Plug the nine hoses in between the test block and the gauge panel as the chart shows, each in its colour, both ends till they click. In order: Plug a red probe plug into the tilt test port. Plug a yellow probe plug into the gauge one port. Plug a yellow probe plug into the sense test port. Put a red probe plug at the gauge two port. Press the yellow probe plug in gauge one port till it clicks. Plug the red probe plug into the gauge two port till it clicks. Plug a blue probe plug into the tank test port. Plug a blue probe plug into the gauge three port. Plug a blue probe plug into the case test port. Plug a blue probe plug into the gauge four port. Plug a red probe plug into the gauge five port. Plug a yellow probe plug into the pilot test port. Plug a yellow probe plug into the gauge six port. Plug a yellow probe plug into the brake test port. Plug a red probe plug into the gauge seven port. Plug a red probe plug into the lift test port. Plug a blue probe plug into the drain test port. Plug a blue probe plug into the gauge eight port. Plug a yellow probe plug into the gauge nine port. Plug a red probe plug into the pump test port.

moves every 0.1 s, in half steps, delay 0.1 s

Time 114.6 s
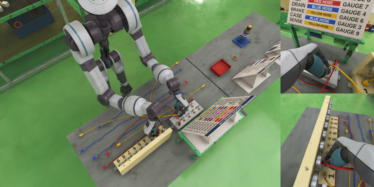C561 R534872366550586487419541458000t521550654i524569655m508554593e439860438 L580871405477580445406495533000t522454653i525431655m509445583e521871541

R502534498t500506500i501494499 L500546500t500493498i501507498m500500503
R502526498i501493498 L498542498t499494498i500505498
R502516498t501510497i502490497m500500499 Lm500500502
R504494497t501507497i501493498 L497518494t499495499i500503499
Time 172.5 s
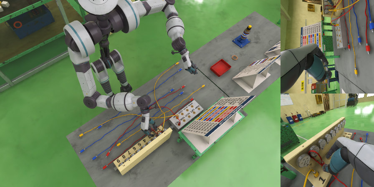C561 R530870370554579473448506415014t522534653i523582655m509555593e411866436 L617840489579560487512506599014t521466653i523418654m509446593e562798634

R475470519500496508500e485494487 L497502496500490500500
R452440536497490517500e473490475 L495504493500482500500
R440432538497484527500e468484463 L489504488500480500500e506544470
R439452530496482533500e472480459 L487506486500482500500e506540468
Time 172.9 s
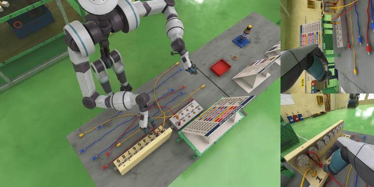C561 R526864373551582473450503413014t522534653i523582655m509555593e408865434 L616840488579560492506507600014t521466653i523418654m509446593e562802632

R439460524497480537500e469476453 L489506484500484500500e504546467
R435468523497478537500e463474454 L488508482500484500500e501554463
R428472520497478537500e456472453 L484510483500484500500
R422476519497480537500e451470457 L482508481500484500500
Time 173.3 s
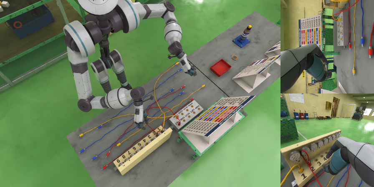C561 R513855379534591476463490408014t522534653i523582655m509555593e401860425 L614842486580560501494507600014t521466653i523418654m509446593e562811625

R418480518497480537500 L480510479500484500500
R418484516497478537500e453496499 L481512475500484500500
R415492514497478539500e462526544 L479518476502484500500
R414496517497480539500e465538564 L479516476502484500500
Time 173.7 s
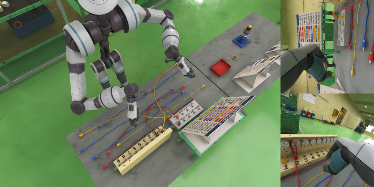C561 R496851383514596476481479404014t522534653i523582655m509555593e390856419 L610844482579560510483507598014t521466653i523418654m509446593e561824616

R413496515495480538500e453522550 L479514476500484500500
R411504513495480538500e437506531 L479520474500484500500
R410508509495480538500e425494514 L477522474500484500500
R412512509495480538500e426498529 L477524474500482500500
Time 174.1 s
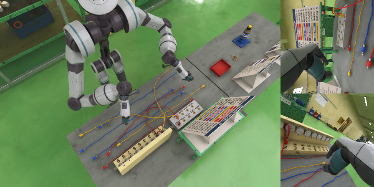C561 R478851386492596474501474403014t522534653i523582655m509555593e381861429 L606847478577561519472507596014t521466653i523418654m509446593e557837604

R414518509495480538500e430506546 L479526474500482500500
R418520510495480538500e429508556 L479526474500484498500
R420524509495480536500e426504559 L479530476502484500500
R422524507495480536500e427500563 L481530475502484500500
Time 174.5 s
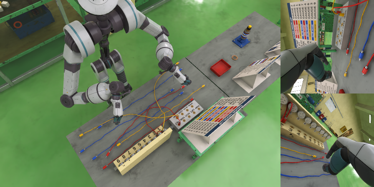C561 R459854387472591468522474406014t522534653i523582655m509555593e365861437 L601853473575561528461507592014t521466653i523418654m509446593e552848592

R424532507495480536500e425496567 L481534475500484500500
R428536506495480538500e422482548 L481536477500484498500
R436540506495480538500 L482538481500484500500
R442540505495480536500 L484540481502484500500
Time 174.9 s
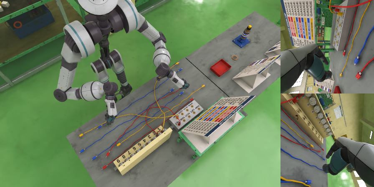C561 R443859388456580460541479411014t522534653i523582655m509555593e350860449 L598859468571560536450507587014t521466653i523418654m509446593e546856581

R446548504497480535500 L486544482502484500500
R450554504496480533500 L488550482500484500500
R460558504497484529500 L489556488500488500500
R468560504498488521500 L492560489500492500500
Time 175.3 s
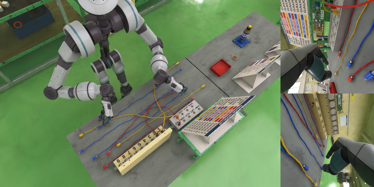C561 R431868388444566450557488419014t522534653i523582655m509555593e334850448 L595868465567560544441506580014t521466653i523418654m509446593e540861573

R478552502e474480501 L495552495e485508497
R488540500 L497540496e492504502
R494522499 L500520498e499500504
hold
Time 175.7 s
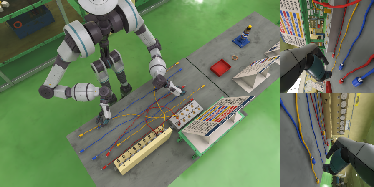C561 R426878389440560446562493422014t522534653i523582655m509555593e328846448 L593878464565560547438506578014t521466653i523418654m509446593e536864571

L500500500
hold
hold
hold
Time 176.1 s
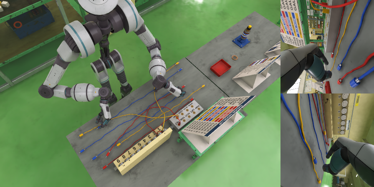C561 R426879389441560447562493422014t522534653i523582655m509555593e328846449 L593879464565560546438506578014t521466653i523418654m509446593e536864572

R502500500
R504500499
hold
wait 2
R498540500t500503500i501496499 L498540502t500497500i500502500
